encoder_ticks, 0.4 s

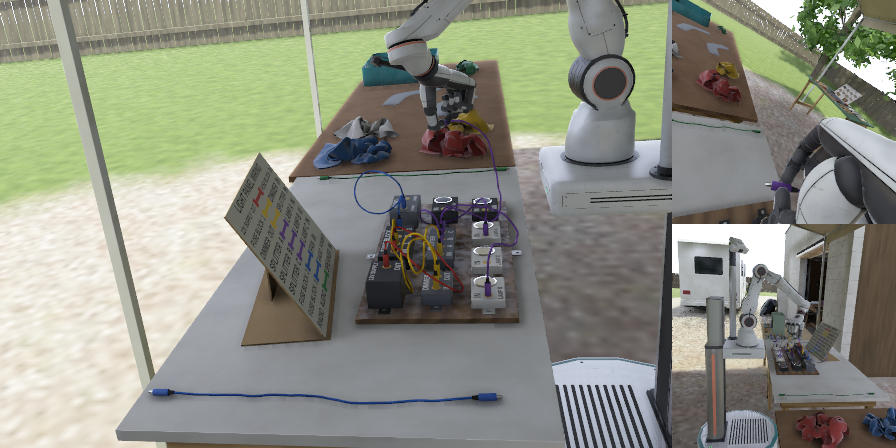R joints -8 7 123 -66 103 117, 409 -100 239, -3 -17 -98, -59 -79 16, 0, tips 25 53 155, 26 80 156, 9 64 89, -14 61 79, -31 59 72. Torso joints 586. Base. Camera 337 1661 687, 20 -91 -36, -98 -17 -11
1952,2124,3443,1298,3223,3385,0,25,53,155,26,80,156,9,64,89,-14,61,79,-31,59,72,586,0,0,2048

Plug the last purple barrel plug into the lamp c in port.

1792,2020,3480,1212,3393,3211,0,26,62,150,27,70,151,9,64,89,-14,62,79,-31,59,72,586,0,0,2048
